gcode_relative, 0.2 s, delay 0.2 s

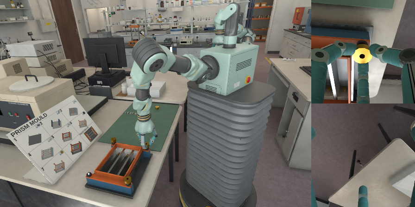R 284 -300 373, 0 0 -100, 72 70 0, 142, tips 0 -82 147, 71 41 147, -71 41 147. L 119 502 92, 0 0 -100, -36 -93 0, 21, tips 0 18 145, 17 -9 145, -15 -9 144. Base. Camera -517 907 692, 72 -54 -44, -62 -78 -6

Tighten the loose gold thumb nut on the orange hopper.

T2 G91 G1 X0.0 Y0.4 Z0.9 A0.0 B0.0 C0.0 S0.0
T2 M100 (thumb) 0.0 14.5 9.9
T2 M100 (index) 16.8 -11.3 18.0
T2 M100 (middle) -18.2 -7.2 16.5
